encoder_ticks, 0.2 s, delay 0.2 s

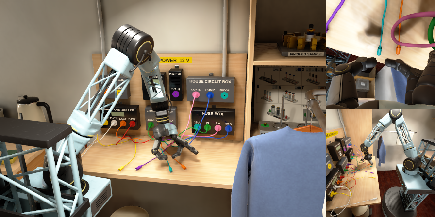R joints 52 33 42 119 -46 57 77, 523 -240 62, -23 -22 -95, 55 -84 6, 18, tips 0 -21 158, 30 125 157, 0 20 160, -30 125 157. Torso joints 461. Base. Camera -755 -720 836, 87 34 -35, 35 -94 -5
2645,2420,2522,3405,1528,2694,2922,18,0,-21,158,30,125,157,0,20,160,-30,125,157,461,0,0,2048

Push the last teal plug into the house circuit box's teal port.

2640,2427,2514,3407,1518,2682,2930,19,0,-21,158,30,125,157,0,20,160,-30,124,156,461,0,0,2048
